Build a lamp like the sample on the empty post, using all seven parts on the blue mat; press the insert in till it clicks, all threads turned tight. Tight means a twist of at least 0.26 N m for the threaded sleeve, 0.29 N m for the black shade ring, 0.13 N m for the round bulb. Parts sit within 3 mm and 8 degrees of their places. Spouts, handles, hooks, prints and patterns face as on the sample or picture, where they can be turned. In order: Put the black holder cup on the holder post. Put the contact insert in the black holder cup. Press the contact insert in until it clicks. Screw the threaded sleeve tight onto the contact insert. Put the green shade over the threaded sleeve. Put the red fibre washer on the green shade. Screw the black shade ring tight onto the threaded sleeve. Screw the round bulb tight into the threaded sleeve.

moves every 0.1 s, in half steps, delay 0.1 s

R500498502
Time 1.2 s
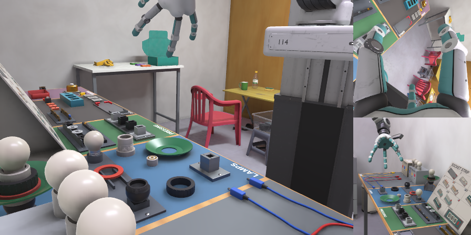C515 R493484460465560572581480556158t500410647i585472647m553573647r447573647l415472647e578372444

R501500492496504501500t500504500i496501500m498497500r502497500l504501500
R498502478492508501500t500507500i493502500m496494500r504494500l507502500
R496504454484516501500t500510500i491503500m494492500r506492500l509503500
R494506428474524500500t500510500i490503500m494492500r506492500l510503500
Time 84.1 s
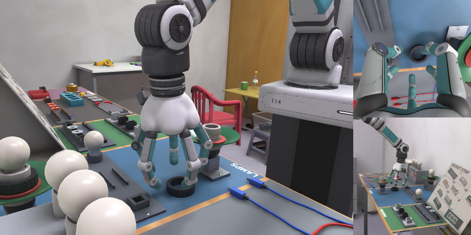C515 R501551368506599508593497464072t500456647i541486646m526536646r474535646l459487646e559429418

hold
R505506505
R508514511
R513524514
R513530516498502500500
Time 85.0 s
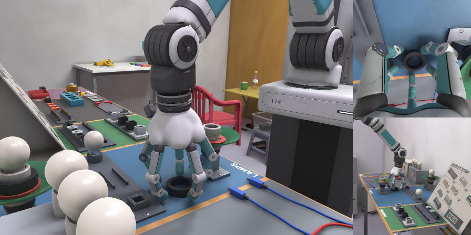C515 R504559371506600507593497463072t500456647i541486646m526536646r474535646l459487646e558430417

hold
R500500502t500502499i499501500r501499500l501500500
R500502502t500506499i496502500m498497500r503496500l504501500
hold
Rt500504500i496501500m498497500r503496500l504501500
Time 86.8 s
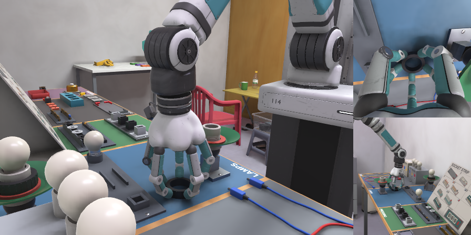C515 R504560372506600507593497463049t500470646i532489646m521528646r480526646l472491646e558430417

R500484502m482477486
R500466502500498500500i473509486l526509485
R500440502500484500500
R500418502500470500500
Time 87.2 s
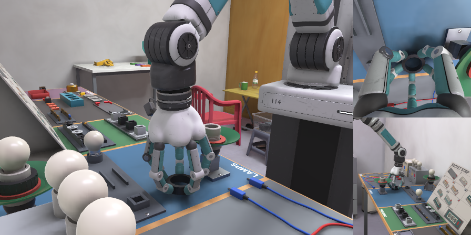C515 R504555372506600508594497465049t500470646i532489646m521528646r481526646l472491646e561427419

R503404504498460500500
R505402505498456500500
R515408518500456500500
R528420534500456500500
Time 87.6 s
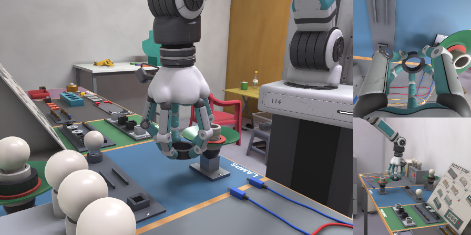C515 R505535372503600508600497494049t500470646i532489646m521528646r481526646l472491646e570420427

R544444555500456500500
R554470570502458500500
R559496571502460500500m481477485l526508485
R553512564502464500500
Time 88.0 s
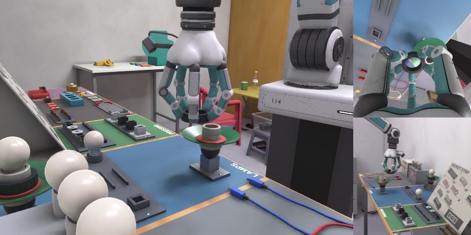C515 R515525384500600509597498526049t500470646i532489646m521528646r481526646l472491646e583413439

R536522545502474500500
R518522525502482500500
R506514509
hold
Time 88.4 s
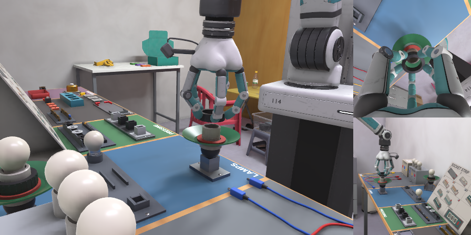C515 R521530392498599510590497543049t500470646i532489646m521528646r481526646l472491646e586411442

R500500502
hold
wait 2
R498504502
R498512502
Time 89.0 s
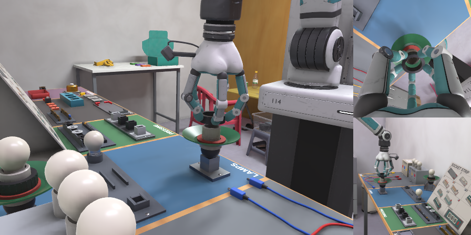C515 R521530392498599510590497543049t500470646i532489646m521528646r481526646l472491646e586412442

R500514502
R500514502
R500516502
R500518502
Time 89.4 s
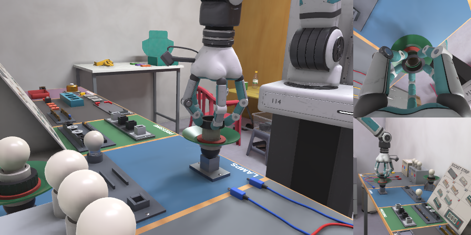C515 R521533392498599510590497543049t500470646i532489646m521528646r481526646l472491646e584412440

R501520504m480477485r518477485
R500518502498504500500
R498510502498524500500
R498502502500548500500
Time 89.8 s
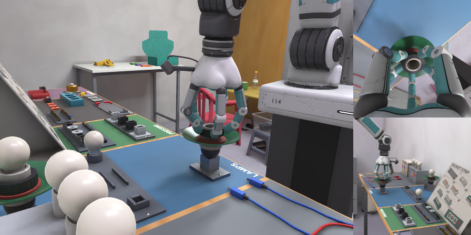C515 R521537392499600510592497540049t500470646i532489646m521528646r481526646l472491646e583413439

R497502505500576500500
R497502505500598500500
R497502507500608500500
R497502507500610500500
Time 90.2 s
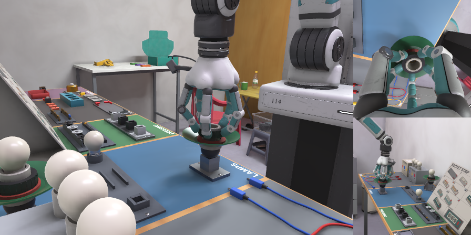C515 R521537392504599509598497482049t500470646i532489646m521528646r481526646l472491646e580413438

R499502506500610500500
R499502508500610500500
R501502508500610500500
R503502508500610500500
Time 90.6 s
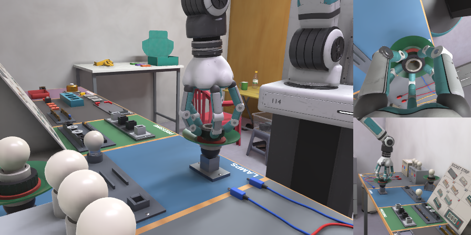C515 R521538393510599503555497417049t500470646i532489646m521528646r481526646l472491646e580413439

R503502508500610500500
R503502506500610500500
R505502505500610500500
R505502505500610500500
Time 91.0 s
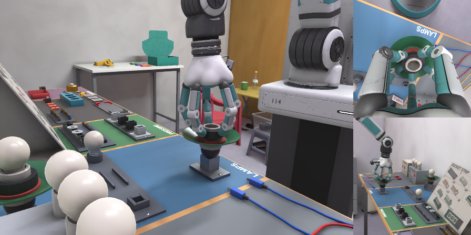C515 R521538394508600494469497405049t500470646i532489646m521528646r481526646l472491646e582412442

R505502503500608500500
R505502503500606500500
R504502501500602500500
R504502501500598500500
